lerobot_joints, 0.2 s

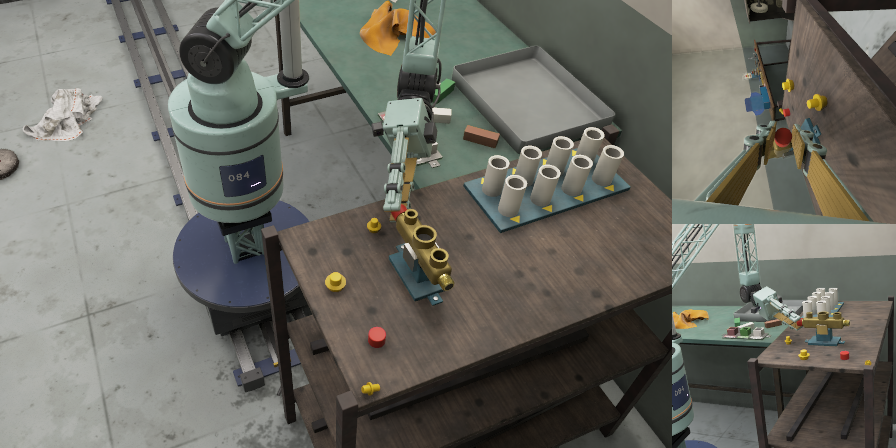R joints -52 41 140 -95 77 109, 614 207 85, 81 -55 -23, 0 38 -92, 31. Torso joints 27. Base. Camera 1404 -266 1035, -62 26 -74, 39 92 0
{"j1.pos": -51.5, "j2.pos": 41.3, "j3.pos": 139.5, "j4.pos": -94.5, "j5.pos": 77.0, "j6.pos": 109.5, "grip.pos": 18, "t1.pos": 26.6, "forward.pos": 0.0, "left.pos": 0.0, "turn_left.pos": 0.0}

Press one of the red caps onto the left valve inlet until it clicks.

{"j1.pos": -51.5, "j2.pos": 41.3, "j3.pos": 139.6, "j4.pos": -94.5, "j5.pos": 77.0, "j6.pos": 109.5, "grip.pos": 0, "t1.pos": 26.6, "forward.pos": -0.1, "left.pos": 0.0, "turn_left.pos": 0.0}
